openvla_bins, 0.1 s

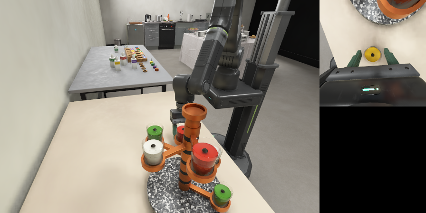R 104 128 678, 4 96 28, -99 8 -14, 68. Camera 502, 0 -86 -51

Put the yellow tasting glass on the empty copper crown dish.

128 128 128 128 128 128 158
